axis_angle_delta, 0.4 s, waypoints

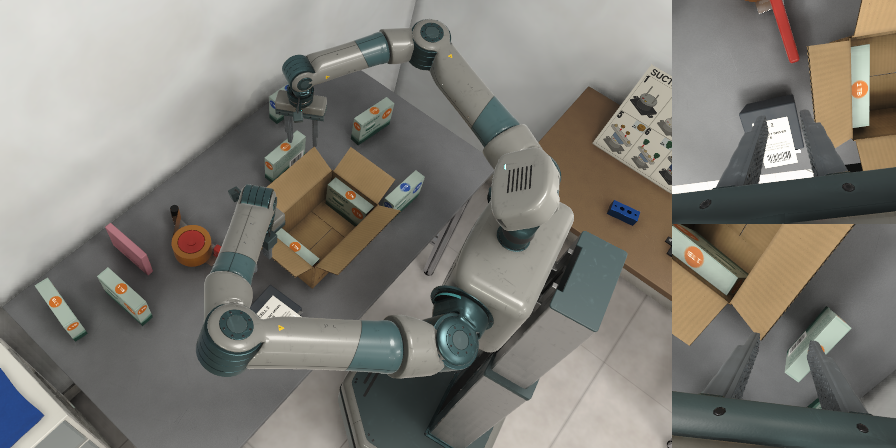R 667 -185 212, -5 -5 -100, 94 34 -7, 60. L 546 200 223, 0 0 -100, -17 -99 0, 41. Base. Camera 125 760 1574, 20 -48 -86, -85 -51 8

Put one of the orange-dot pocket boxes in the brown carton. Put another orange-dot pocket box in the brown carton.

right position: 6.5 -1.8 -2.0; rotation: 0.07 -0.12 -0.99 20.8; gripper: 6.4
left position: 0.0 0.0 0.0; rotation: 0.95 -0.04 0.30 0.6
base: 0.0 0.0 0.0
